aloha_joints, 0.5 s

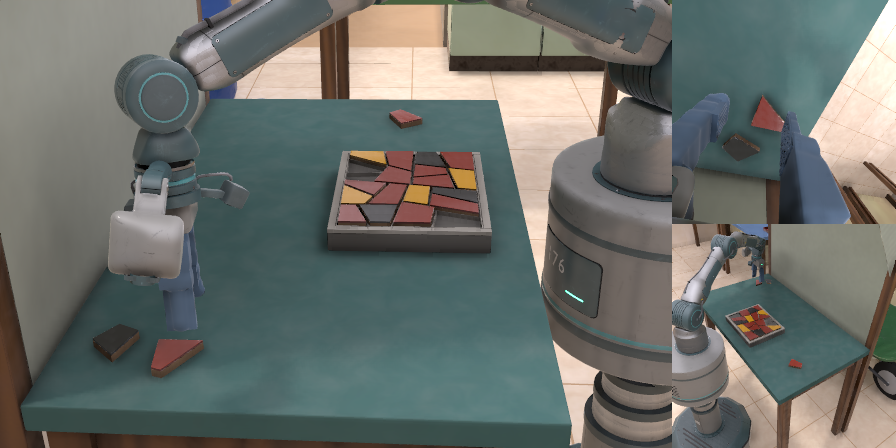R joints -8 57 55 10 65 20, 756 141 63, 2 17 -99, 27 95 17, 65. Torso joints 140. Base. Camera 870 1006 604, -29 -85 -45, -94 33 -2
[-0.136, 0.990, 0.968, 0.182, 1.139, 0.343, 0.72, 0.140, 0.000, 0.000, 0.000]

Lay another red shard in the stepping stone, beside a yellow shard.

[-0.147, 1.079, 0.860, 0.176, 1.115, 0.500, 0.72, 0.140, 0.000, 0.000, 0.000]
